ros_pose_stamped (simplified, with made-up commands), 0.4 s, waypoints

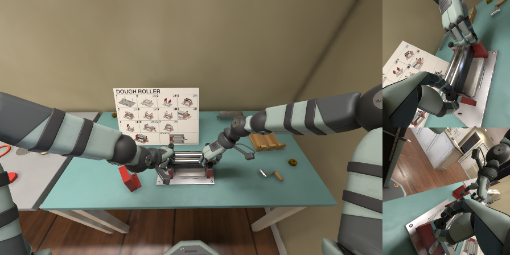R 423 -84 977, 1 0 -100, -24 97 0, 26, tips 13 20 104, 20 59 105, 6 59 105, -8 34 55. L 422 83 977, 0 0 -100, -90 44 0, 27, tips 12 -20 105, 20 -59 106, 6 -59 105, -8 -34 56. Base. Camera 136 -2 1481, 70 -1 -72, -2 -100 0
right_pose: {position: {x: 0.4232, y: -0.0839, z: 0.9772}, orientation: {x: -0.122, y: 0.993, z: -0.001, w: 0.005}}
right_gripper: {position: 0.0264}
right_thumb: {thumb_x: 0.0126, thumb_y: 0.0198, thumb_z: 0.1045}
right_index: {index_x: 0.0196, index_y: 0.0589, index_z: 0.1053}
right_middle: {middle_x: 0.0056, middle_y: 0.0588, middle_z: 0.1051}
right_ring: {ring_x: -0.0083, ring_y: 0.0340, ring_z: 0.0554}
left_pose: {position: {x: 0.4219, y: 0.0833, z: 0.9766}, orientation: {x: -0.528, y: 0.849, z: 0.002, w: 0.000}}
left_gripper: {position: 0.0272}
left_thumb: {thumb_x: 0.0125, thumb_y: -0.0195, thumb_z: 0.1046}
left_index: {index_x: 0.0201, index_y: -0.0593, index_z: 0.1056}
left_middle: {middle_x: 0.0057, middle_y: -0.0593, middle_z: 0.1051}
left_ring: {ring_x: -0.0082, ring_y: -0.0338, ring_z: 0.0555}
base: {forward: 0.0000, left: 0.0000, turn_left: 0.000}

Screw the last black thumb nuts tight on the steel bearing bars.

right_pose: {position: {x: 0.4237, y: -0.0841, z: 0.9765}, orientation: {x: -0.469, y: 0.883, z: 0.000, w: 0.005}}
right_gripper: {position: 0.0262}
right_thumb: {thumb_x: 0.0128, thumb_y: 0.0202, thumb_z: 0.1037}
right_index: {index_x: 0.0196, index_y: 0.0593, index_z: 0.1055}
right_ring: {ring_x: -0.0083, ring_y: 0.0340, ring_z: 0.0555}
left_pose: {position: {x: 0.4225, y: 0.0816, z: 0.9773}, orientation: {x: -0.797, y: 0.604, z: 0.002, w: 0.000}}
left_gripper: {position: 0.0270}
left_thumb: {thumb_x: 0.0126, thumb_y: -0.0196, thumb_z: 0.1046}
left_index: {index_x: 0.0200, index_y: -0.0592, index_z: 0.1056}
left_middle: {middle_x: 0.0056, middle_y: -0.0583, middle_z: 0.1050}
left_ring: {ring_x: -0.0082, ring_y: -0.0336, ring_z: 0.0554}
base: {forward: 0.0002, left: -0.0002, turn_left: 0.000}
